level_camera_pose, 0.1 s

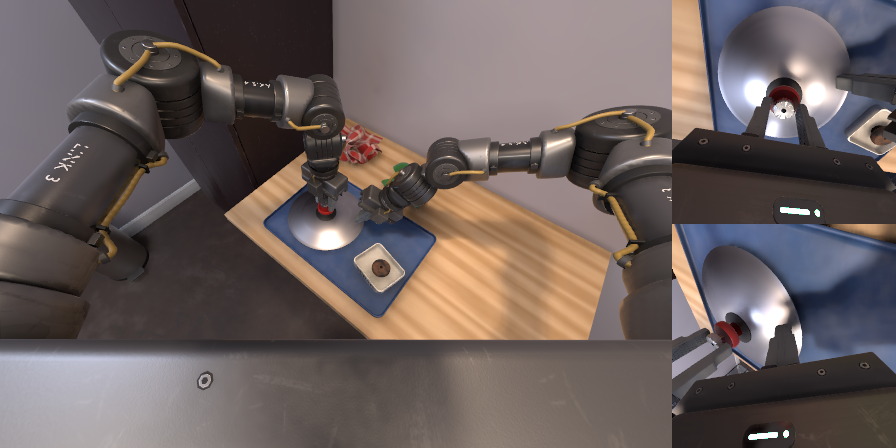R 66 600 390, -52 85 13, 83 53 -17, 0. L -29 551 412, -1 100 1, 77 1 -64, 35. Base. Head 0 58. Camera 629, 0 85 53, 100 0 0
R516650348448585513583553483000 L493638353499600501577501436035 B500500500 E500500

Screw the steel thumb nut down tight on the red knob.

R516652348449585512583552482000 L493638353499600500594501465035
